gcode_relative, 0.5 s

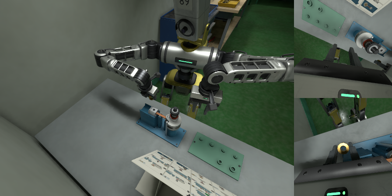R 273 -141 151, -33 9 -94, 27 96 0, 34. L 370 127 258, 0 0 -100, 5 -100 0, 39. Base. Camera 786 74 764, -60 -29 -75, -38 92 -5

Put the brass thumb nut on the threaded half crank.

T1 G91 G1 X60.1 Y65.7 Z74.1 A-0.2 B0.3 C1.3 S24.3
T2 G91 G1 X-16.9 Y95.4 Z-39.2
